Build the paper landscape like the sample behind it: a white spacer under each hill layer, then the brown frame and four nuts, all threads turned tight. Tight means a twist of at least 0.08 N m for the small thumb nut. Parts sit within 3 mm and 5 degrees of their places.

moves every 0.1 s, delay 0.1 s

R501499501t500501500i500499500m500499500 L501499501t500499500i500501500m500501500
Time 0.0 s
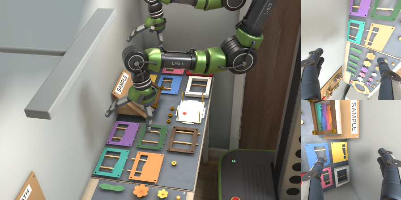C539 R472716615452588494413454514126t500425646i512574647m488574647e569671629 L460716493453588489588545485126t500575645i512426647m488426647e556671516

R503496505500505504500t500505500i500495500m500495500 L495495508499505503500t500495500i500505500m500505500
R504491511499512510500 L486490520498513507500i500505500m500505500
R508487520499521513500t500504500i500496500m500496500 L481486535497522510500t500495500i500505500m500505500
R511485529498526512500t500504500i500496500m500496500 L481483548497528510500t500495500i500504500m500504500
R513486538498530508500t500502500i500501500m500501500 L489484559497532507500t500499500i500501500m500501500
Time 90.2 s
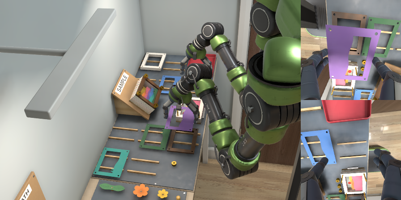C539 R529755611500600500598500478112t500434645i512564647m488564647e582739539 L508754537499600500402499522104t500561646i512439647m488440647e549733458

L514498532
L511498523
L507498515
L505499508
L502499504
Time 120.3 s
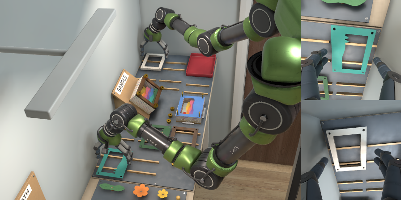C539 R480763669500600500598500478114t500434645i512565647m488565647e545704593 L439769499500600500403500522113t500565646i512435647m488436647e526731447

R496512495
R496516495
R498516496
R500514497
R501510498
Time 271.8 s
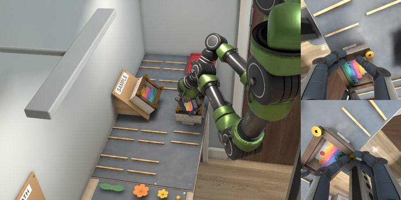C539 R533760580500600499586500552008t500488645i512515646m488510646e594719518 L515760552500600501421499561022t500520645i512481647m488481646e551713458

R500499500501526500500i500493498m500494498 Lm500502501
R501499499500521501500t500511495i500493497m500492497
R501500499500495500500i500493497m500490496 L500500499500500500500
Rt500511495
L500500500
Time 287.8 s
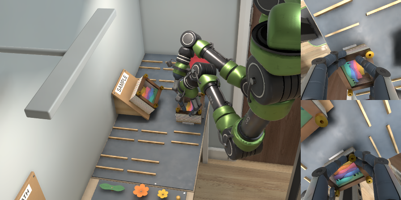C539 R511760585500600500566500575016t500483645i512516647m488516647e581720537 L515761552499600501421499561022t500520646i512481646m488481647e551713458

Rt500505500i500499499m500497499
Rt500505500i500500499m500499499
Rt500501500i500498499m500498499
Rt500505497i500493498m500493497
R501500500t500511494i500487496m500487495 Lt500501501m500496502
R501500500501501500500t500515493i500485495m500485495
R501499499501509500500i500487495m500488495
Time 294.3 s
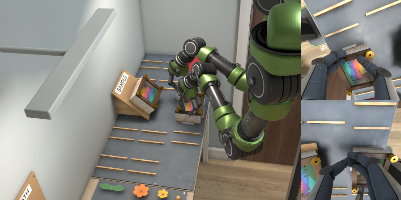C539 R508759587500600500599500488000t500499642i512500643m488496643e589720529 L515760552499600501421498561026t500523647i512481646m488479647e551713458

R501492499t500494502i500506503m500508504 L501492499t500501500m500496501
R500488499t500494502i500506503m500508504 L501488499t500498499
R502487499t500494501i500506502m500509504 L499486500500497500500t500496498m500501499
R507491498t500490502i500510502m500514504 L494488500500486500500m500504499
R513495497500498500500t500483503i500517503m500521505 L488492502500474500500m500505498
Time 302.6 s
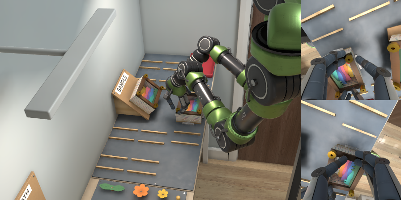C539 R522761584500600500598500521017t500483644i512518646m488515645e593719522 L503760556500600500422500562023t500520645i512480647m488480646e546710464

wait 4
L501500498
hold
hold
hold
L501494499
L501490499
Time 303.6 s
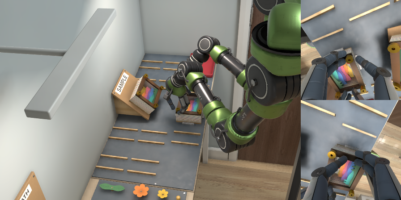C539 R522761584500600500598500521017t500483644i512518646m488515645e593719522 L503760556500600500422500562022t500520645i512481646m488481646e546710463

L501489500500495500500
L500492499500487500500
L500494499500475500500
L501494499500464500500
L501495499500458500500
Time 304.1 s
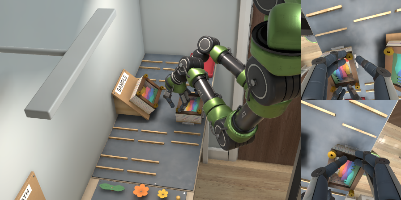C539 R522761584500600500598500521017t500483644i512518646m488515645e593719522 L503757555500600500411500546022t500520645i512481646m488481646e546709465

L501495500500456501500
L501496499499457501500
L501497498499461501500
L500498498500474500500
L500499498500487500500
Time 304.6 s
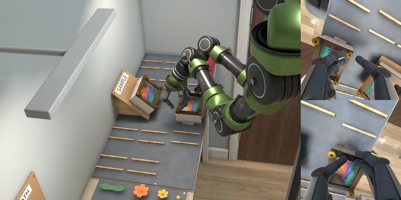C539 R522761584500600500598500521017t500483644i512518646m488515645e593719522 L504755555500600500401500483022t500520645i512481646m488481646e545704474

hold
hold
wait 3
L502503499t500498500i500501500m500501500
L502507499t500493498i500505499m500505499
L502511499t500497499i500502499m500502499
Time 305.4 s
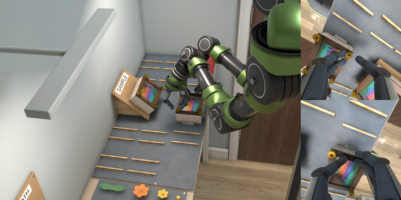C539 R522761584500600500598500521017t500483644i512518646m488515645e593719522 L504755555500600500403500477022t500520645i512481646m488481646e545703476

L501511499t500492497i500506498m500506498
L501509499t500503501i500499501m500499501
L501505499
L501503499
Lt500498501i500503500m500503500
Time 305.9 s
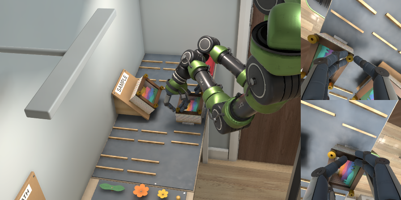C539 R522761584500600500598500521017t500483644i512518646m488515645e593719522 L504760555500600500403500477016t500516644i512484646m488484646e545703476

Li500505500m500505500
Lt500496500i500505500m500505500
Lt500495500i500505500m500501500
Lt500495500i500505500m500499500
Lt500501500i500505500
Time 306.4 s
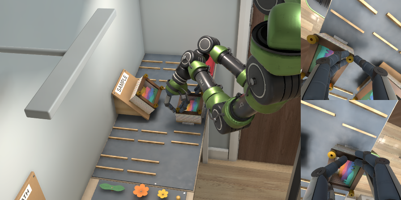C539 R522761584500600500598500521017t500483644i512518646m488515645e593719522 L504760555500600500403500477010t500514646i512488647m488485647e545703476

Lt500495498i500504498m500507498
Lt500490495i500508496m500511496
L500500499500502500500t500488495i500508496m500511496
L500499499500509500500i500508496
L500499500500516500500
L500499500500522500500
L500499500501523500500t500489495i500509496m500510496
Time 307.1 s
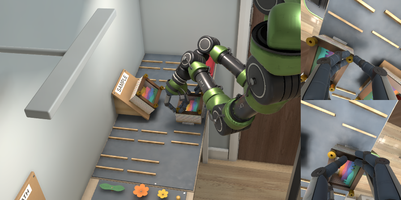C539 R522761584500600500598500521017t500483644i512518646m488515645e593719522 L504760555500600500401500486007t500513645i512490646m488487646e545704475

L501499499501519500500t500487494i500510496m500511496
R501499499500500500500 L501499499500494500500t500486494i500511496
Lm500512496
hold
hold
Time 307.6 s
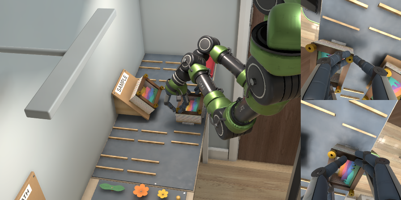C539 R522760584500600500598500521018t500482644i512518646m488516646e593719522 L504760555500600500400500497007t500512645i512490646m488487646e545705473

hold
R501502499 L501499499t500487494m500512495
R501504499 Lt500489495i500504498m500511495
Lt500491496i500503499m500511496
Lt500492497m500509497
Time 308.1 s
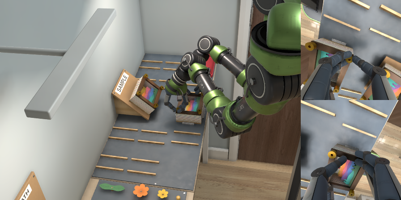C539 R522760584499600500598500521019t500482645i512518646m488517646e593719522 L504760555500600500400500495003t500511644i512494645m488487647e545705473

Rt500500501m500501501 Lt500497499i500501500m500504499
Rt500501500i500499500 Lt500499500i500500499m500500499
Lt500501500i500498500m500499500
Lt500502500i500497500m500497500
Lt500503499i500495500m500496500
Rt500499500i500501500 Lt500507500i500489501m500494500
Rt500499501 Li500486501m500495499
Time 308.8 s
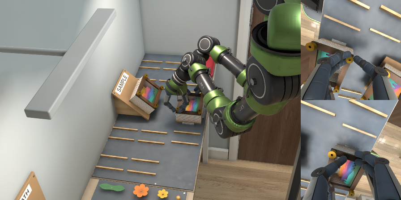C539 R522760584499600500598501521018t500482644i512517646m488517646e593719522 L504760555500600500400500495011t500515645i512491645m488483647e545705473

Rm500502501 Lt500504501i500486502
Rt500500501m500501501 Li500495501m500500499
Li500500501m500501500
Li500503500
hold
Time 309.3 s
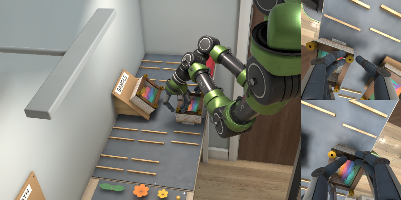C539 R522760584499600500598501521018t500482645i512518646m488517646e593719522 L504760555500600500400500495024t500520646i512479647m488480646e545705473

Rt500499500m500502500
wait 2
Rm500501501 L501495499
Rt500502500i500497499m500499500 L501490499500499500500
Rt500505499i500495499m500497500 L501487499500495500500
L500488499500490501500
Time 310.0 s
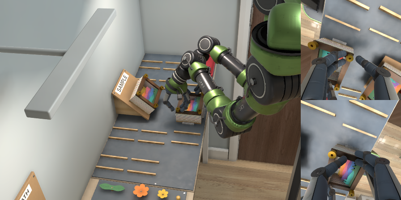C539 R522761584499600500598501521018t500482644i512517646m488517645e593719522 L504758555500600500400500494023t500520646i512481647m488481646e545705473

L500490500500487501500
Rt500500501i500501500m500500501 L500493500500487500500
Rt500498501m500501501 L500496499500490500500
Rt500496501i500503500m500502501 L500498498500495500500
hold
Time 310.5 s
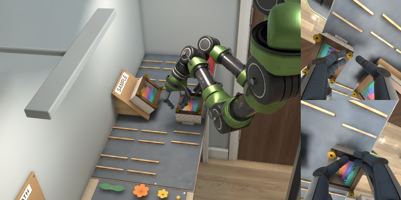C539 R522761585499600500598501521011t500486643i512515645m488515645e593719522 L504755555500600500403500478023t500520646i512481647m488481646e545703476

Rt500495502i500502501m500503502
Ri500502501
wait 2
Rm500504501
hold
Rt500496501
hold
L501500499t500498500i500502500m500502500
L501504500t500495499i500503499
L501508500t500499500i500502500
L501510499
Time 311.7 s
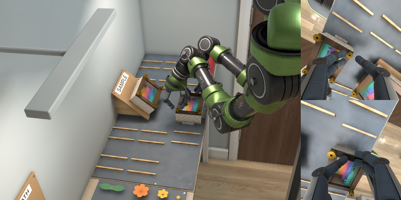C539 R522761585499600500598501521015t500484644i512518646m488515645e593719522 L504755555500600500403500477020t500519646i512482647m488482646e545703476

L501511499
L501509499
L501506499
hold
Lt500496500i500504500m500503500
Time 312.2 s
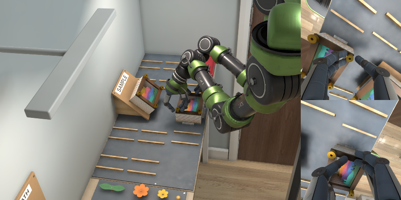C539 R522761585499600500598501521016t500484644i512518646m488515645e593719522 L504760555500600500403500477019t500519646i512483647m488482646e545702476

Lt500495500i500505500m500504500
Lt500495500i500505500
Lt500495500i500505500m500504500
Lt500499500i500505500m500504500
Li500505500m500499500
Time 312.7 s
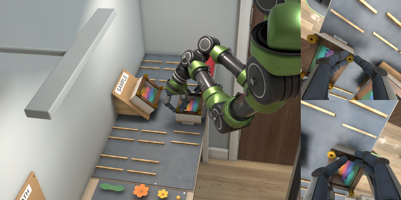C539 R522761585499600500598501521016t500484644i512518646m488515645e593719522 L504760555500600500403500477010t500514646i512488647m488486647e545703476

Lt500495498i500503499m500502499
Lt500488495i500507496m500507497
Lt500484493i500510495m500511496
Lt500489495i500508496m500508497
L501499500501501500500m500508497
L501499500501508500500i500507497
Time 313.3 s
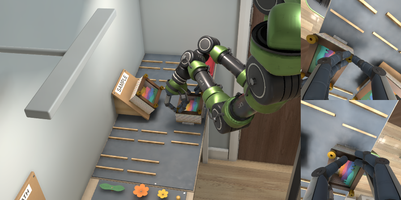C539 R522761585499600500598501521016t500484644i512518646m488515645e593719522 L504760555500600500403500477003t500510644i512491646m488488646e545703476

L500499500500516500500t500490496m500509497
L500499500500522500500
L500500500500524500500i500509497
L500500500501525500500t500488495i500511496
R501499499500500500500 L501499499500495500500t500487494i500512495m500509496
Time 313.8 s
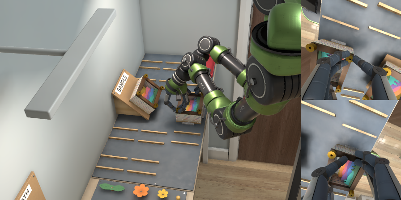C539 R522761585499600500598501521016t500484644i512518646m488515645e593719522 L504760555500600500400500504006t500511645i512489647m488488646e546705473

hold
hold
hold
Rt500499501 Lt500490496i500507497
Rt500500501m500500501 Lt500489495i500507497m500507498
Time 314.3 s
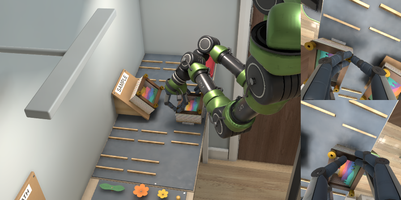C539 R522760585499600500598501521019t500482644i512518646m488517646e593719522 L503760556500600500400500496000t500508643i512494645m488492644e545705473

R501501499 Lt500489495
R501503498
R501504498t500499500m500501500 Li500508496m500507497
hold
R501504498 Lt500489495i500508496m500506497
Lt500495498i500502498m500501499
Lt500505500i500493500m500493501
R501504498500500499500t500500501i500499500m500500501 Lt500511502i500488501m500489502
